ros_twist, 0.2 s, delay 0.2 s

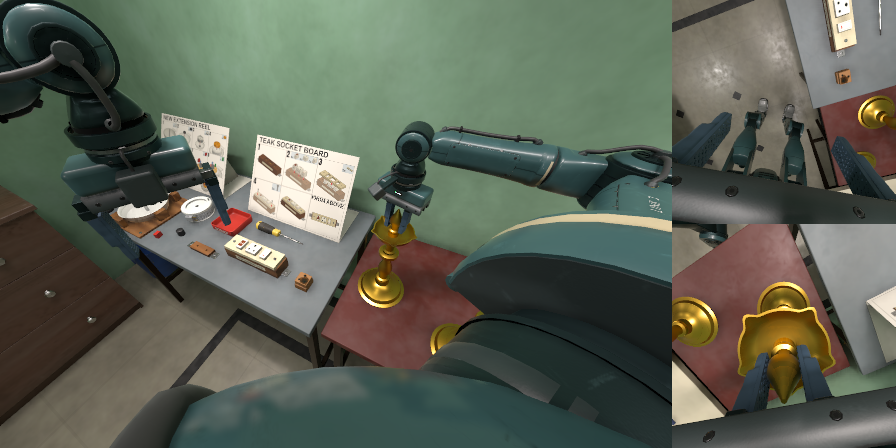R 367 -395 286, 0 0 -100, 97 26 0, 29. L 416 14 442, 0 0 -100, 0 -100 0, 110. Base. Camera 99 -45 674, 61 -40 -68, -54 -84 0

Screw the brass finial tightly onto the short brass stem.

right_twist: {linear: {x: 0.000, y: 0.000, z: 0.000}, angular: {x: 0.00, y: 0.00, z: -2.05}}
right_gripper: {position: 0.016}
left_twist: {linear: {x: 0.000, y: 0.000, z: 0.000}, angular: {x: 0.00, y: 0.00, z: 0.00}}
left_gripper: {position: 0.110}
cmd_vel: {linear: {x: 0.000, y: 0.000}, angular: {z: 0.00}}
